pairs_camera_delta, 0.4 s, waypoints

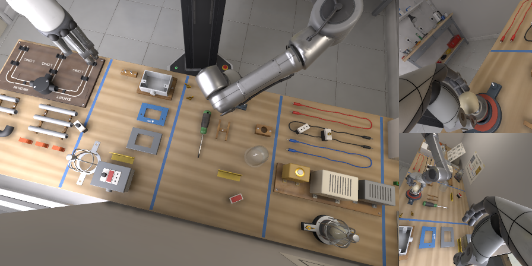R -297 -215 508, -2 28 96, 72 67 -18, 68, tips 12 9 134, 26 92 135, 7 93 136, -11 44 71. L 119 -159 816, -1 27 96, -70 68 -20, 52, tips 13 -17 134, 25 -84 135, 7 -85 135, -11 -43 71. Base. Camera 1675, 2 -27 -96

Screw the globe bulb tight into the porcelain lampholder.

R: position x=+1 y=+0 z=+0 rotation rx=+0.0 ry=+0.1 rz=+0.1 grip=+1 thumb thumb_x=+0 thumb_y=-1 thumb_z=+0 index index_x=+0 index_y=+0 index_z=+0 middle middle_x=+0 middle_y=+0 middle_z=+0 ring ring_x=+0 ring_y=+0 ring_z=-1 | L: position x=+1 y=+0 z=+0 rotation rx=+0.5 ry=-13.1 rz=-44.9 grip=-1 thumb thumb_x=+0 thumb_y=-1 thumb_z=+0 index index_x=+1 index_y=+0 index_z=+0 middle middle_x=+0 middle_y=+0 middle_z=+1 ring ring_x=+0 ring_y=+0 ring_z=+0 | base forward=+0 left=+0 turn_left=+0.0
